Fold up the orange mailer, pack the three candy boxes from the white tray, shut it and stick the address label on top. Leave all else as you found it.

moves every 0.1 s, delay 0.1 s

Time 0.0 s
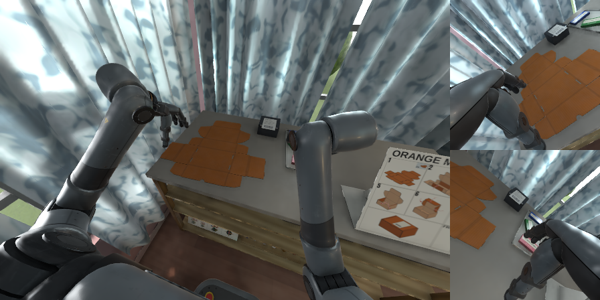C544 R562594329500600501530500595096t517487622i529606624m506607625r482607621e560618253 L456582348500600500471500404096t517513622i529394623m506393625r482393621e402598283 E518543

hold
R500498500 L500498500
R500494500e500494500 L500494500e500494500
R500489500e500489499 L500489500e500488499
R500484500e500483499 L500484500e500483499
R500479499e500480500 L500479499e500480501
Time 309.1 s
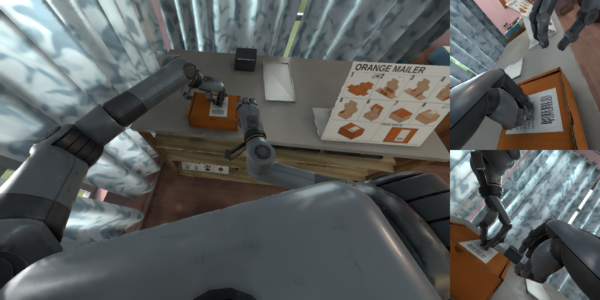C562 R515609340491567574492426566021t517528624i525565624m506565625r486566621e605600256 L493620362513599505407514467000t514459621i524449625m506448625r487448621e413575280 E486562

L498505485498500501500m500501500
L498505485i500502499
L498506486
L498505488
L498505491
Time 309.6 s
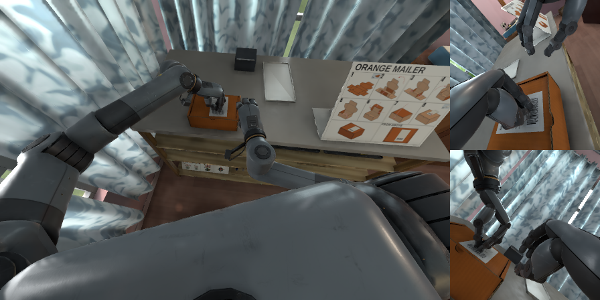C562 R515609340491567574492426566021t517528624i525565624m506565625r486566621e605600256 L492620355513599505407514467000t514459621i524450625m506449625r487448621e408577277 E486562

L499505495
hold
L500505498i500502500
hold
hold
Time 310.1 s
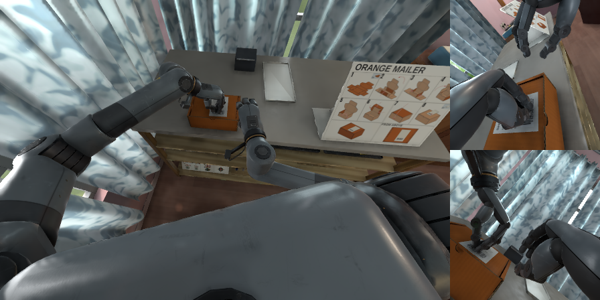C562 R515609340491567574492426566021t517528624i525565624m506565625r486566621e605600256 L492621354513599505407514467000t514459621i524450625m506449625r487448621e408577276 E486562

R504498500t500495500i500505500m500505500r500505500 L499497498t500502500i500499500m500496501r500497500
R508495501t500489500i501511500m500511500r499511500 L498488498t499515502i502483503m500489502r499490501
R512492501t500484500i501516500m500516500r499516500 L493476500500500499500t498529501i502473502m500471502r497472501
R516490501t500483500i502517500m500517500r499516500 L485471500t500531501i503469500m500471500r497469500
R518488500i501511500r499511500 L477471500t502522500m500479499r498477499
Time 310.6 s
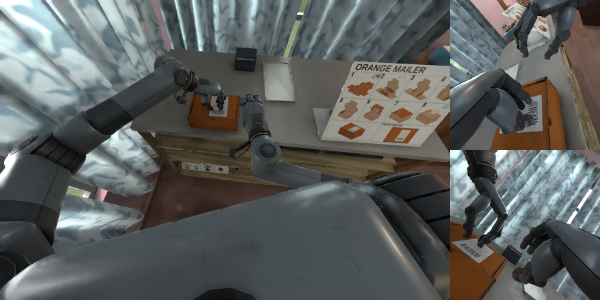C562 R520606340491567574492426566050t517514624i527580625m506581625r484580621e609595254 L489612353513599504407514467040t512483623i526427627m506425627r485425623e405574275 E486562

R518488500e516479496 L472474500i501487498m500488498r499489498
R517489501e516478496 L470475501t502504500
R517489502e514479495 L470476501
R514491501e511483495 L476480500t501500500r500499500
R510493500 L483486500
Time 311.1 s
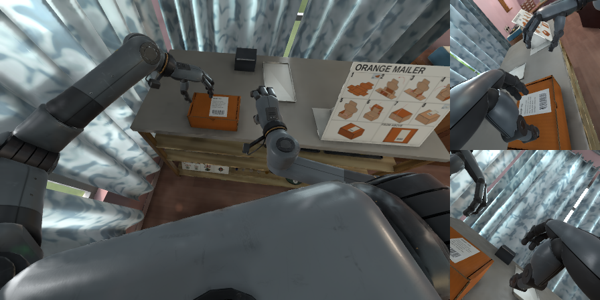C562 R529600341491567574492426567063t517507624i527586625m506587625r484586621e617585252 L474600353513599504407514467063t515493623i527414625m506413625r484414621e397568271 E486562

L491493500
Lt501500501
hold
R500500500 L500500500
hold
hold
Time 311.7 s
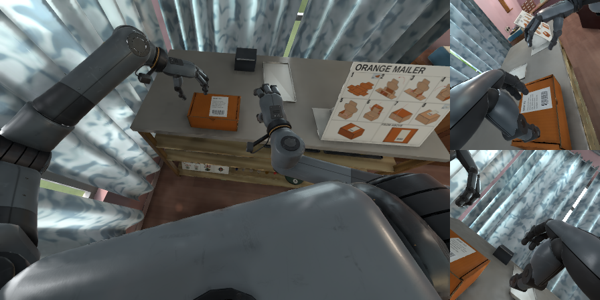C562 R530599341491567574492426566063t517507624i527586625m506587625r484586621e618583252 L472598353513599504407514467063t516493624i527414625m506413625r484414621e396567271 E486562

R500499499
hold
R500499499
hold
hold
hold
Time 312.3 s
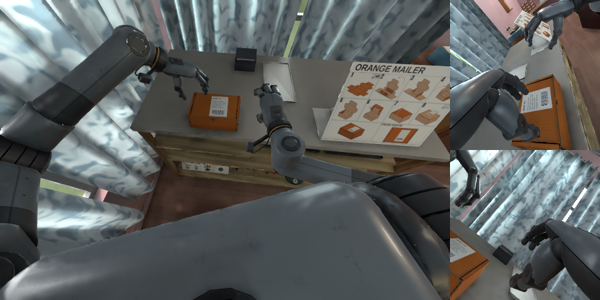C562 R530599340491567574492426566063t517507624i527586625m506587625r484586621e618583251 L472598353513599504407514467063t516493624i527414625m506413625r484414621e396567271 E486562

hold
hold
hold
hold
hold
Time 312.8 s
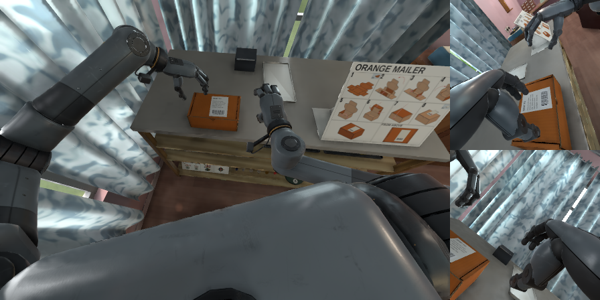C562 R530599340491567574492426566063t517507624i527586625m506587625r484586621e618583251 L472598353513599504407514467063t516493624i527414625m506413625r484414621e396567271 E486562

done
